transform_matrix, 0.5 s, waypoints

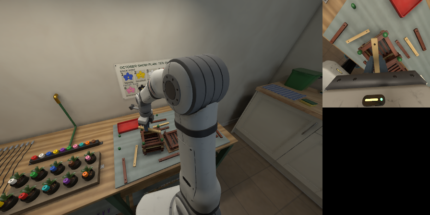R 474 118 202, 0 1 -100, 88 -48 0, 15. Camera 8 131 726, 77 -17 -62, -22 -98 0
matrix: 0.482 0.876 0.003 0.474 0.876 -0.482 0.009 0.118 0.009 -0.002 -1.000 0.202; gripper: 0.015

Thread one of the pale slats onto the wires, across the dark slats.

matrix: 0.117 0.993 0.005 0.448 0.993 -0.117 -0.003 0.008 -0.003 0.005 -1.000 0.204; gripper: 0.000
